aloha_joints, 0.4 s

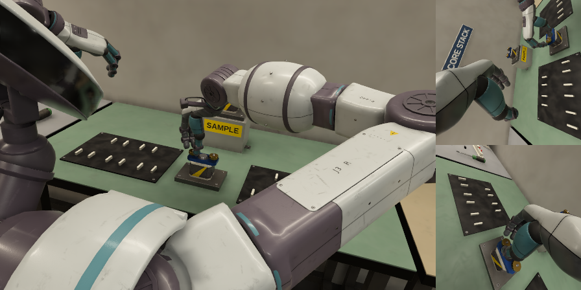R joints 148 41 -105 112 86 -50 30, 725 -8 966, 2 -1 -100, 70 71 1, 27, tips 21 34 153, 34 82 154, 9 82 154. L joints 151 74 -85 125 78 -65 0, 685 297 1144, 50 27 -82, -65 75 -15, 68, tips 22 -14 154, 30 -102 155, 6 -102 155. Torso joints 288. Base. Camera -98 -341 1412, 86 27 -44, 34 -94 9
[2.627, 1.283, -1.491, 2.185, 1.355, -1.135, -0.004, 0.57, 0.022, -0.014, 0.154, 0.030, -0.102, 0.155, 0.006, -0.102, 0.155, 2.577, 0.712, -1.836, 1.956, 1.495, -0.880, 0.532, 0.23, 0.021, 0.034, 0.153, 0.034, 0.082, 0.154, 0.009, 0.082, 0.154, 0.288, 0.000, 0.000, 0.000]

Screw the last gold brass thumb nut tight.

[2.627, 1.284, -1.490, 2.185, 1.356, -1.135, -0.004, 0.57, 0.022, -0.014, 0.154, 0.030, -0.102, 0.155, 0.006, -0.103, 0.155, 2.535, 0.720, -1.810, 1.923, 1.594, -0.862, 0.356, 0.24, 0.021, 0.033, 0.154, 0.033, 0.082, 0.155, 0.009, 0.082, 0.154, 0.288, 0.000, 0.000, 0.000]
